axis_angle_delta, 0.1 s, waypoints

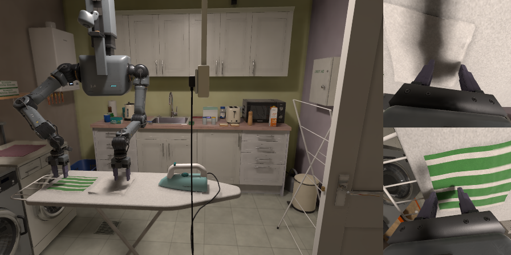R 411 -200 931, -1 0 -100, 18 98 0, 50. L 476 160 927, 0 0 -100, 17 99 0, 60. Base. Camera 1676 438 1497, -97 10 -23, 10 99 0

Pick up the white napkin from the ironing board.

right position: -0.1 0.1 -1.9; rotation: 0.48 -0.81 0.33 0.2
left position: 0.0 0.0 -1.5; rotation: 0.35 -0.83 0.43 0.2
base: 0.0 0.0 0.0
